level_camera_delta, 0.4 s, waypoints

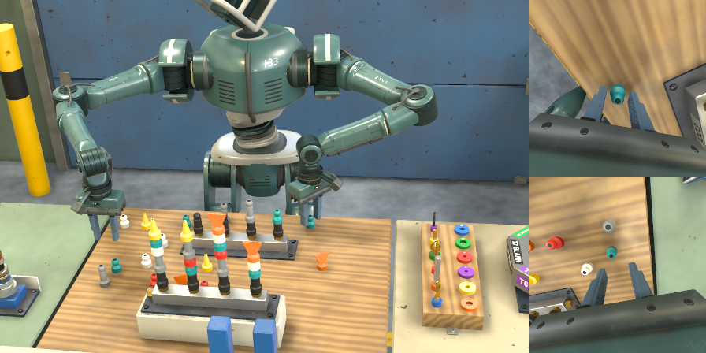R -452 1072 1565, -1 100 1, -99 -1 16, 36. L 60 1151 1715, -1 100 0, -78 -1 -63, 36. Base. Camera 1179, -3 51 86, 100 6 0

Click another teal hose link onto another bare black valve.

R500500500500501500500 L500499500501500500481 B500500500
